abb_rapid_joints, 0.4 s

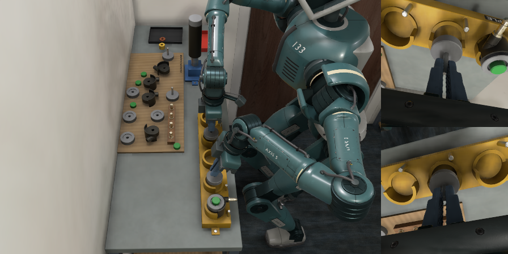R joints 113 -12 -114 85 117 -65 86, 367 128 108, 0 0 -100, 0 100 0, 6. L joints 119 83 -125 138 70 -72 59, 367 304 108, 36 0 -93, 0 100 0, 7. Torso joints 308. Base. Camera 454 949 1049, -2 -66 -75, -100 2 0
T_ROB_R: MoveAbsJ [112.9,-11.8,-113.9,85.0,117.1,-65.5,86.2], vmax, fine, tool0;
T_ROB_R: g_MoveTo 6.4;
T_ROB_L: MoveAbsJ [118.6,82.9,-124.8,138.3,69.7,-71.8,58.5], vmax, fine, tool0;
T_ROB_L: g_MoveTo 6.6;
Set_torso [307.6];
Set_base [0.0,0.0,0.0];

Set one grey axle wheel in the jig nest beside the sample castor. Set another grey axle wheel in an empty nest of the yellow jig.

T_ROB_R: MoveAbsJ [109.7,-13.0,-116.7,85.0,114.2,-62.4,87.5], vmax, fine, tool0;
T_ROB_R: g_MoveTo 0.3;
T_ROB_L: MoveAbsJ [110.8,82.0,-124.7,137.2,63.0,-67.3,60.8], vmax, fine, tool0;
T_ROB_L: g_MoveTo 0.0;
Set_base [0.1,0.0,0.0];
